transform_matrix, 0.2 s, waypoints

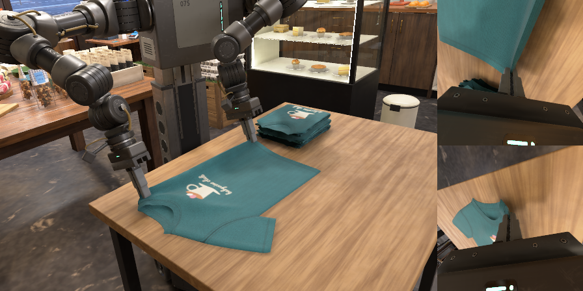R 528 -429 37, 40 11 -91, -88 -25 -42, 3. L 451 -40 38, 32 9 -94, -91 -25 -33, 3. Camera 1255 -646 509, -77 46 -44, 54 84 -6
right matrix: 0.270 -0.876 0.401 0.528 -0.963 -0.247 0.109 -0.429 0.003 -0.415 -0.910 0.037; gripper: 0.003
left matrix: 0.269 -0.909 0.320 0.451 -0.963 -0.253 0.092 -0.040 -0.003 -0.333 -0.943 0.038; gripper: 0.003

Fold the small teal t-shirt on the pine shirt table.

right matrix: 0.270 -0.873 0.407 0.514 -0.963 -0.245 0.113 -0.434 0.001 -0.423 -0.906 0.029; gripper: 0.000
left matrix: 0.269 -0.907 0.324 0.437 -0.963 -0.252 0.094 -0.044 -0.004 -0.337 -0.941 0.031; gripper: 0.000
